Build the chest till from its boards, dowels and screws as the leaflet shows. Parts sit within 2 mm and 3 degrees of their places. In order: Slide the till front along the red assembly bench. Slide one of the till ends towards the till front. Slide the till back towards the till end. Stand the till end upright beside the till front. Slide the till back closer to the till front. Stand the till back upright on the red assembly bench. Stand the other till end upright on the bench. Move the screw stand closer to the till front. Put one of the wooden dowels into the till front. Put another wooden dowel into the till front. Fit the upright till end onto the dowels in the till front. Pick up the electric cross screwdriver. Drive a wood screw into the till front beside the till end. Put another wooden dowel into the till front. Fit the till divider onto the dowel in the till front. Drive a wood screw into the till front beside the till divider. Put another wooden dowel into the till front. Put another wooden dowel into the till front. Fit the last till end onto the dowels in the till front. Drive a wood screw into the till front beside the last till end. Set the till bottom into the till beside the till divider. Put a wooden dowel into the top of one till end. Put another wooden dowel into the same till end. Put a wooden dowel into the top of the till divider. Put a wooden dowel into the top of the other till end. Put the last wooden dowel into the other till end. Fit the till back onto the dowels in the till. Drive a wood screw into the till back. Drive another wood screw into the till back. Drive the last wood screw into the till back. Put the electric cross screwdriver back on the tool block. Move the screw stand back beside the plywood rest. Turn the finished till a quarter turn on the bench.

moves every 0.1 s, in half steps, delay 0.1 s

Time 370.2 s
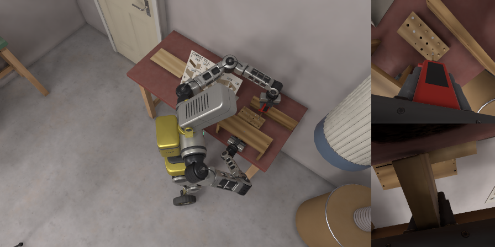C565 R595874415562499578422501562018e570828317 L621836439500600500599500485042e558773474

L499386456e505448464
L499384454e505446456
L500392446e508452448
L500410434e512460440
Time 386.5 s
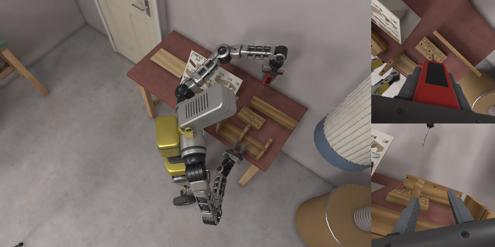C565 R585853388558481579552433446050e532841279 L614790468498600501598502483042e546757481

R510438498472496419500 L491476584e492496504
R504442504474494419500 L494486550e498496500
R496446510474492419500 L499492520
R488450514477490417500 L500496504
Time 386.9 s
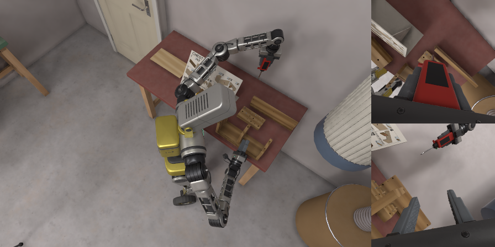C565 R587841388541469586508407463050e538836277 L612786484498600501598502483042e545756482

R477456517479486417500
R473462521480482419500
R469468525482480419500
R465474525485476417500
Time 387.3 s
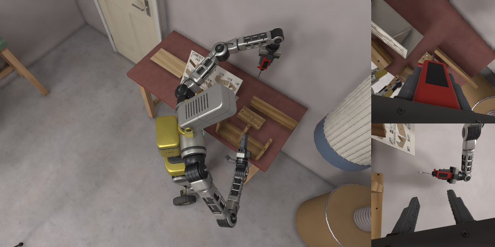C565 R582830392507468595446419477050e552826278 L612786485498600502598502483042e545756482

R463482527488472420500
R461488527490470422500
R457494523490466422500
R457500519492464422500
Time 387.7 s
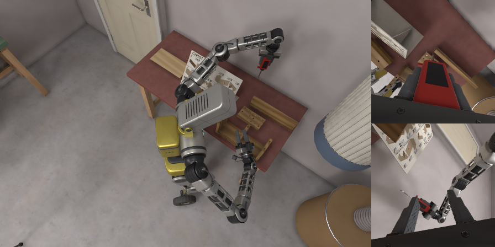C565 R574827398470484594414462466050e564816283 L612786485498600502598502483042e545756482

R460508513494460424500
R464514509494458426500e549444542
R470518507496454428500
R476524503498452428500
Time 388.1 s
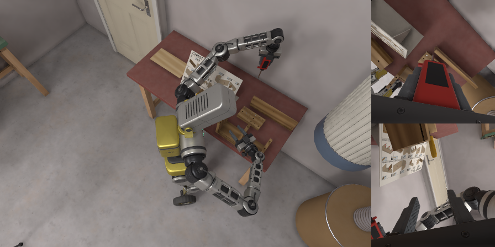C565 R565829401441514580421511440050e574805292 L612786485498600502598502483042e545756482

R486528502498450430500
R494530500496448432500
R504530498496448432500
R514530496496446432500
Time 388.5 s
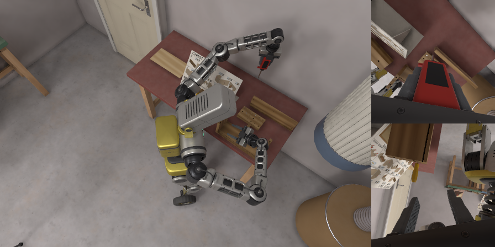C565 R562835401432551553466542416050e581794305 L612786485498600502598502483042e545756482

R524530499494444434500
R536530503492444436500
R548528507492444436500
R558526512490444436500
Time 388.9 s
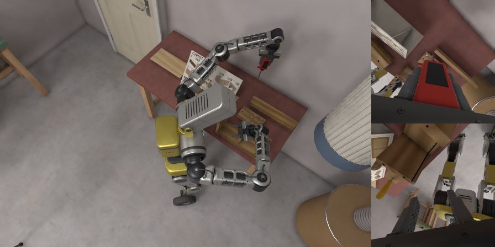C565 R569842401450584523527540413050e584784320 L612786485498600502598502483042e545756482

R571528522488446436500e495452584
R579530532488450440500
R569528534491462452500
R551524530493474468500
